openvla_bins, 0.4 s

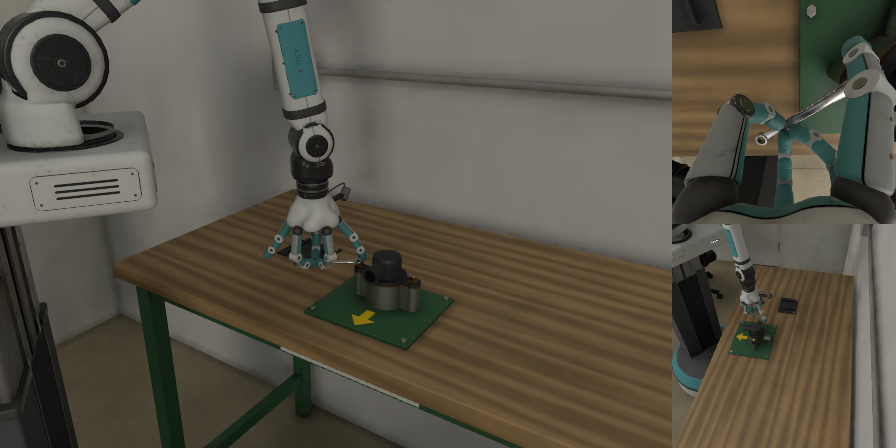R -41 78 1088, 1 90 43, -4 43 -90, 9, tips 0 -12 133, 93 -30 143, 9 10 132, -6 11 132, -99 -32 141. Base. Camera 546, -1 -93 -37

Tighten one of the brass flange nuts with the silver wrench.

129 129 127 139 124 126 0 128 128 127 128 128 128 127 129 128 128 128 128 128 128 128 128 128 128
